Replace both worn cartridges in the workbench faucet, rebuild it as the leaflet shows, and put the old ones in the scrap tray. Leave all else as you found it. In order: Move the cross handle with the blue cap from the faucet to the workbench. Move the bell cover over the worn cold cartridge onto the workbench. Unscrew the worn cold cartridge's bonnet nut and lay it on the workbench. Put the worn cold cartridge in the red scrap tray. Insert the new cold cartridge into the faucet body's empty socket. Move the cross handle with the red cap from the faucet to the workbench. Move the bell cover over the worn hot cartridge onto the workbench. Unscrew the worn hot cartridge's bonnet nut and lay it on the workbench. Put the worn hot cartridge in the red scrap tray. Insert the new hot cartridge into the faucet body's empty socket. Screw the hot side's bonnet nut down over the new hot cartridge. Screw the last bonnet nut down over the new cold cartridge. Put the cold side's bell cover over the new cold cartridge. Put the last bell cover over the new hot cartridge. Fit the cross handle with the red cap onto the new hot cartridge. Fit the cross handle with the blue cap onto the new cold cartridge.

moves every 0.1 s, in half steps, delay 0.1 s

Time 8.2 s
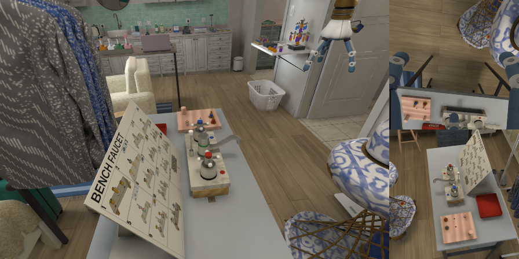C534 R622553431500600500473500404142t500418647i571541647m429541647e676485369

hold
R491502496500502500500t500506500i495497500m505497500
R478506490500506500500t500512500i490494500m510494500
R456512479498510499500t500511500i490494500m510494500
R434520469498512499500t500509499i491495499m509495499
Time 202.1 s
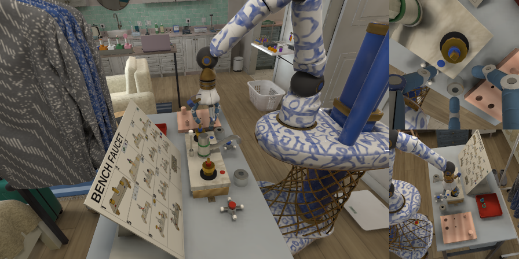C534 R513602417500600500465500594062t500461647i534519646m467520646e577490412

R532514535500400500500
R531516532498400499500
R530520531500402500500
R528522529500404500500
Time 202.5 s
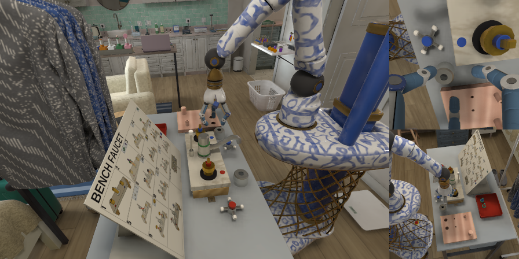C534 R520606424500600500410500544062t500461647i534519646m467520646e580488418

R525528527500410500500
R522532525500414500500
R516532516500420500500
R509528509500432500500
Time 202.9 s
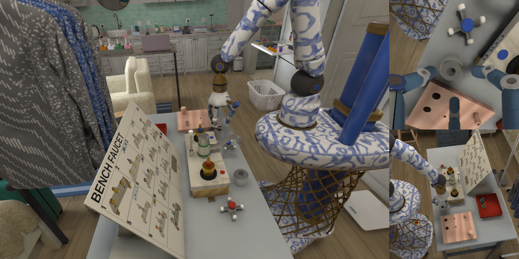C534 R525612430500600500402500478062t500461647i534519646m467520646e579488422

R503516502500460500500
R502504501500486500500
hold
hold
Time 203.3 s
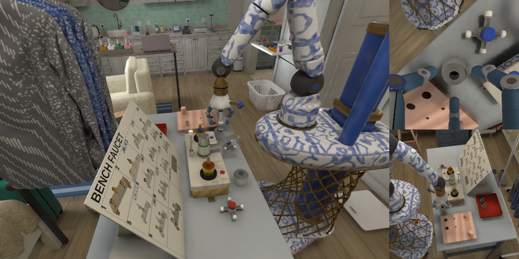C534 R526615431500600500411500454062t500461647i534519646m467520646e577489424

R499506502
R499514502
R499526502
R499534502
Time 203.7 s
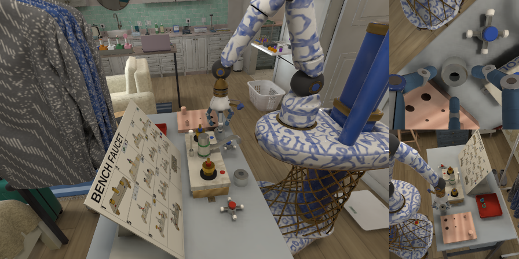C534 R525617431500600500411500454062t500461647i534519646m467520646e575490424

R500530500
R500520500t500503500i498499500m501499500
R502512501t500509500i493496500m506496500
R500506500t500502500i499500500m501499500
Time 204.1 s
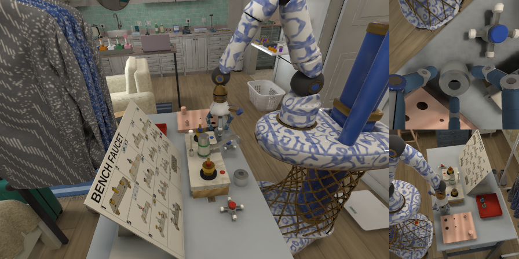C534 R525623431500600500411500454059t500463647i533519646m467520646e570492424

Rt500504499i494497499m506496499
Rt500502500i498499500m501499500
Rt500505500i496498500m503498500
Ri497498501m503498501
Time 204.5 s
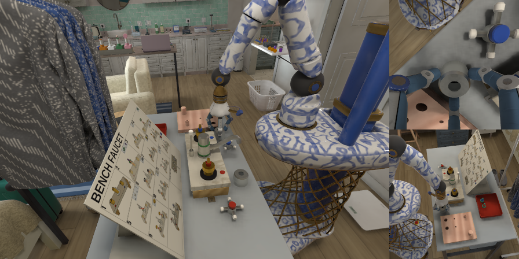C534 R525624431500600500411500454049t500468646i528516646m471517646e569493424

Rt500499500i501500500
Rt500499500m503498501
Rt500504499i495497499m503498499
Rt500509498i490495497m507496497
Rt500511497i487493496m510494496
Ri489493496m510494496
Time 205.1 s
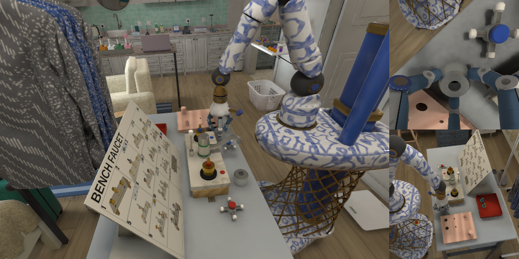C534 R525624431500600500411500454045t500470647i527516646m474515647e569493424

hold
hold
R502488501501496498500
R500472500501492498500
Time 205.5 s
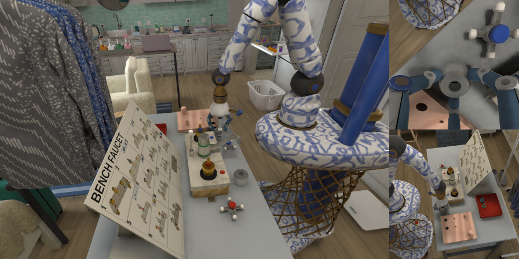C534 R525624431500600500411500454044t500471647i526516646m474515646e569493424

R498450496500486500500
R493428493500480500500
R485414487500474500500
R477412477500470500500
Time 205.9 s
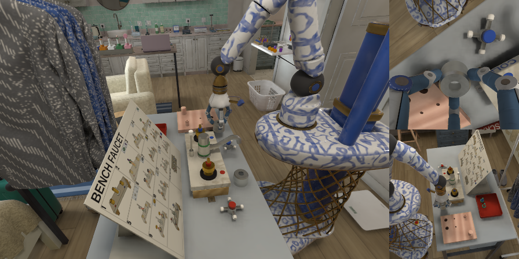C534 R524611430500600500418500443044t500471647i527516646m474515646e578489424

R467416467500468500500
R458422459500468500500
R451436448500470500500
R445450442500470500500
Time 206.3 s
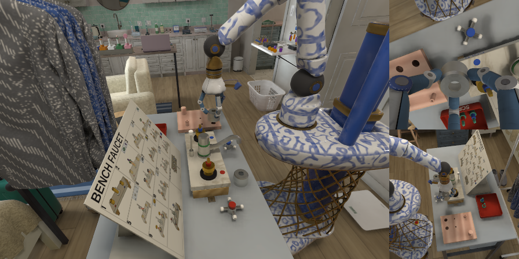C534 R517593422500600500434500425044t500471647i527516646m474515646e586486424

R442468440498470499500
R444486444498472499500
R460504460499474502500
R480514479499478502500m510496497
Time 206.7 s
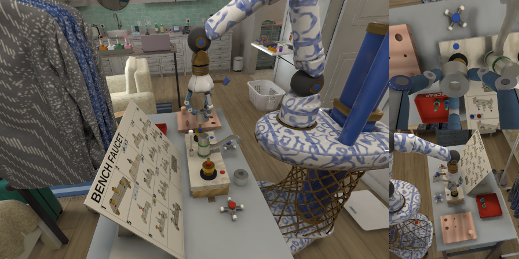C534 R505587409501600500452501413044t500471647i527516646m474515646e578489420

R493510493499486502500
hold
hold
hold
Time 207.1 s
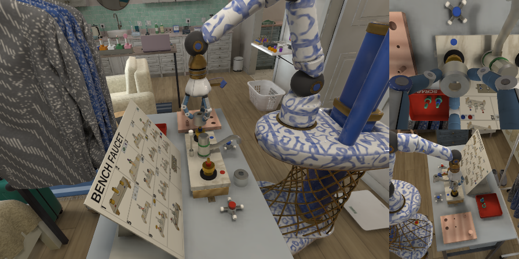C534 R503589408500600500459500409044t500471647i527516646m474515646e575490420

R502506501
R502516501e496502492
R500534500
R500548500
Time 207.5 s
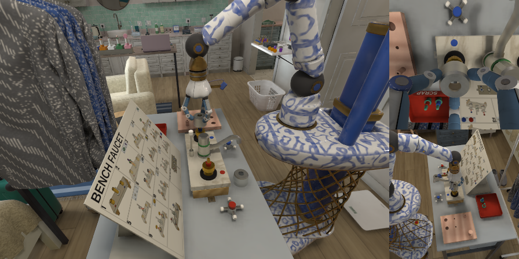C534 R504592408500600500459500409044t500471647i527516646m474515646e575490419

R500550500
R500544500
R500538500
R502534501
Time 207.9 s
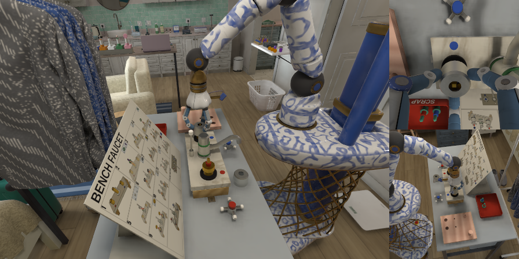C534 R504602408500600500459500409044t500471647i527516646m475515646e570492418

R502526501
R500518500
R500510500
Ri488493496m509494497
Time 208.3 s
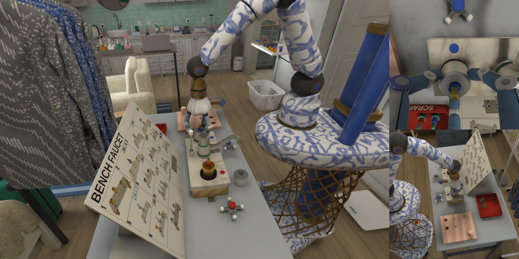C534 R504607408500600500459500409044t500471647i527516646m475516646e567494417

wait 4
R500502500t500505498i493496498m506497498
Rt500501500i499499500m501499500
R500502500t500499500i501500500m499500500
Rt500499500i501501500m499501500
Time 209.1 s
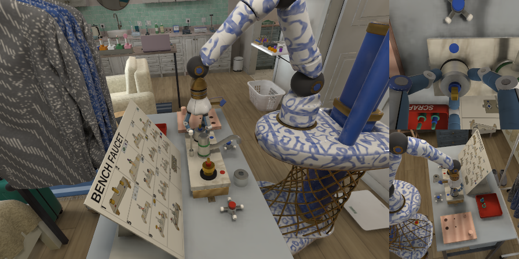C534 R504607408500600500459500409045t500470646i527516646m474515646e567494417

Rt500498500i502501500m498501500
R500500500t500500499i499500500m500500499
R500490500t500495500i504502500m496502500
R501476498500504500500t500493500i505503500m495503500
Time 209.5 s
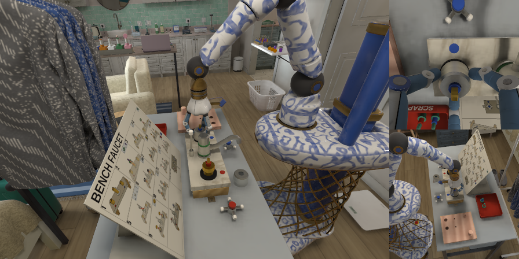C534 R504607408500600500459500409049t500468646i528517646m472516646e567494417

R502456497500514500500i505502500
R506438492500522500500m497502500
R521428473500526500500
R538428449501530498500
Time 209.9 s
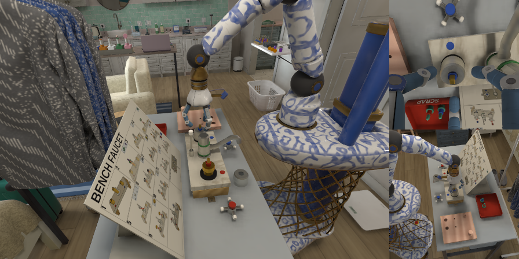C534 R505596406500600500448500414060t500462646i533519647m467519646e572491418

R552444429501532498500
R559468419500532500500
R565490414500534500500
R565508414498536499500
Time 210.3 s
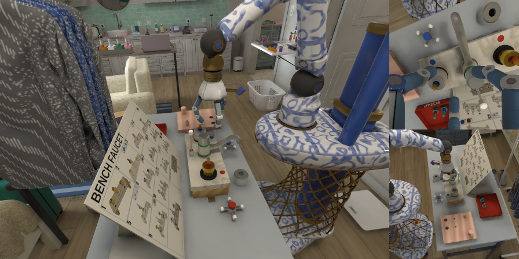C534 R515587393499600500432500427061t500462646i533519647m467519646e584487416

R562524414498536499500
R561540420500534497500
R555558429498534499500
R546572437500534500500
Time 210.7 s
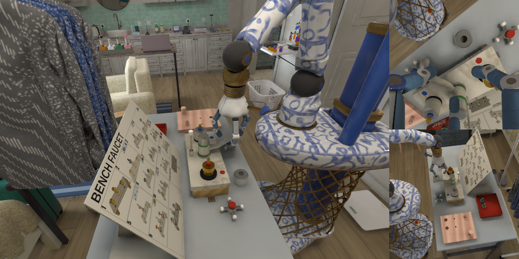C534 R531593372500600501413500451061t500462646i534519647m467519646e588487413

R536584452500532500500
R525588468498530499500
R513568485497526500500
R503544495497524500500
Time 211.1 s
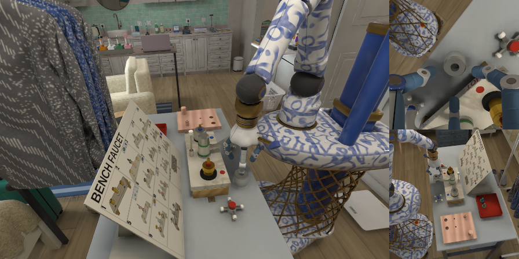C534 R538611363501600501404501473061t500462646i534519647m467519646e581491403

R501520498
R499506502500504500500
R499500502
hold
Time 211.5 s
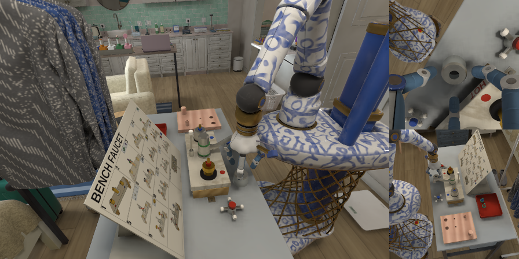C534 R538615362500600500402500481061t500462646i534519647m467519646e579493400

R500500500
R502506501
R500514503e498506489
R499526502
R500532500
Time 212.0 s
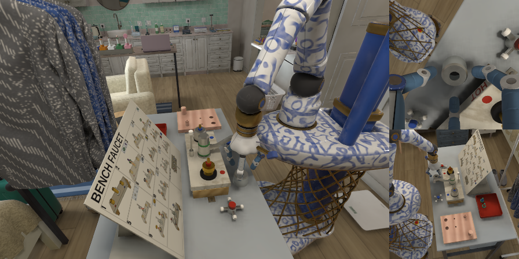C534 R538617363500600500402500481061t500462646i534519647m467519646e579493398

R500530500
R500522500t500502500i498499500m502499500
R500512500t500508500i493496500m506496500
R500504500t500501500i498499500m501499500
